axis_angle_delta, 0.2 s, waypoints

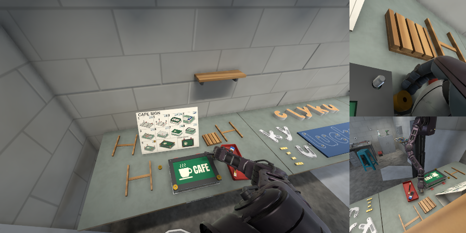R 392 -494 833, 0 0 -100, 65 -76 0, 37, tips 12 14 104, 20 65 105, 5 64 105, -8 34 55, -18 33 50. Base. Head -28 42. Camera 124 -43 1605, 66 -34 -67, -47 -89 0

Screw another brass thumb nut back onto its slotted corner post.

position: 0.0 0.0 0.0; rotation: 0.61 0.41 0.67 0.3; gripper: 1.9; thumb: 0.0 0.8 0.1; index: 0.0 -1.2 0.0; middle: 0.0 -1.2 0.0; ring: 0.0 0.0 -0.1; little: 0.0 0.0 0.0
base: 0.0 0.0 0.0
